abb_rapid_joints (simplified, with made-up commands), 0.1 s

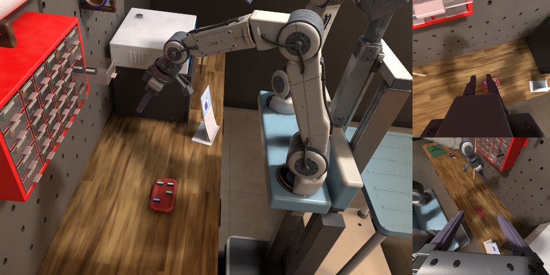R joints 59 -12 90 44 113 83, 508 -261 776, 42 54 -73, 79 -61 -1, 80. L joints -15 14 103 1 36 4, 761 50 525, 44 -13 -89, -20 -98 5, 24. Torso joints 960. Camera 581 851 1129, -2 -75 -66, -99 -6 10
T_ROB_R: MoveAbsJ [58.5,-12.1,90.0,43.8,113.2,83.4], v10, fine, tool0;
T_ROB_R: g_MoveTo 80.0;
T_ROB_L: MoveAbsJ [-15.4,13.6,103.1,1.1,36.0,3.8], v10, fine, tool0;
T_ROB_L: g_MoveTo 23.5;
Set_torso [959.6];

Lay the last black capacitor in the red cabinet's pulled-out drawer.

T_ROB_L: MoveAbsJ [-17.5,18.2,110.9,0.7,24.5,0.7], v400, fine, tool0;
